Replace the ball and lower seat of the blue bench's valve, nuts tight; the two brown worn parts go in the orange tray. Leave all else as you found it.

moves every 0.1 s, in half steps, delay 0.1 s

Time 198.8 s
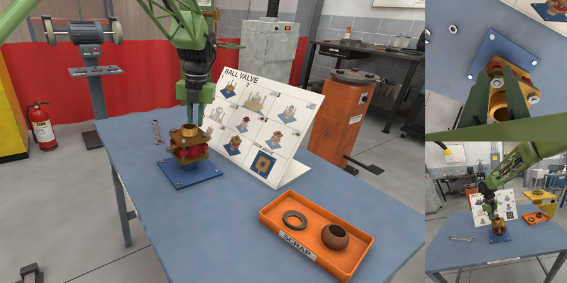C529 R489589430500600499597500478021e459475331

R480498470
R486498449
R498498460
R512500490
R519502523
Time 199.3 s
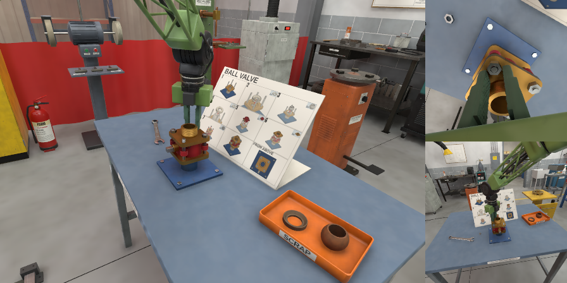C529 R488588423500600500597500478022e458469326

R512502539
R501502533
R489502512
R491500489
R499500480
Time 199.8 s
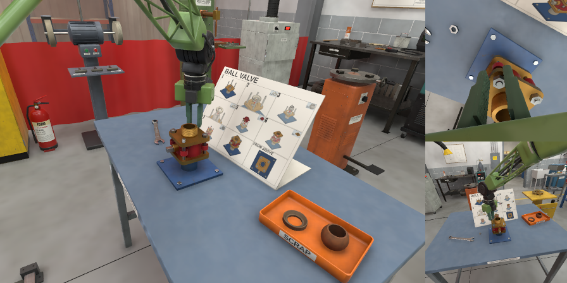C529 R488589428500600499597500478021e458473329

R500500484
R501502494
hold
R500498500
hold
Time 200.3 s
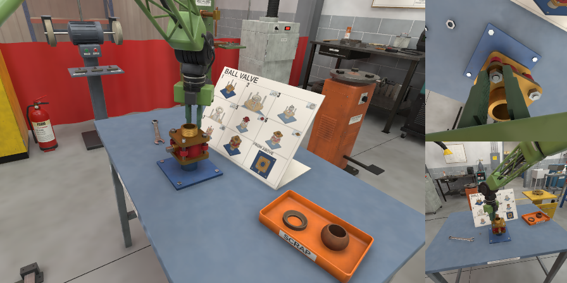C529 R488589426500600500597500478021e458471328

hold
R506500510
R515500527
R509502529
R493502516
R480498485
